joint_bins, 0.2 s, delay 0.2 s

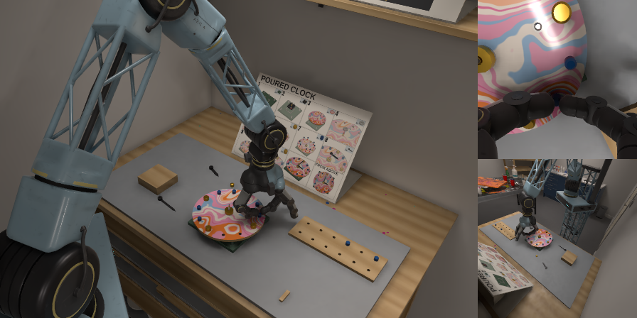R joints -45 41 -20 114 26 30 8, 586 285 921, 0 0 -100, 100 -3 0, 4, tips 0 -15 158, 30 96 176, 0 12 160, -30 94 176. Torso joints 583. Camera 164 -516 1778, 32 74 -59, 92 -39 2

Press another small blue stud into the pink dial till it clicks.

128 127 128 128 128 129 128 0 128 128 128 128 128 128 128 128 128 128 128 128 128
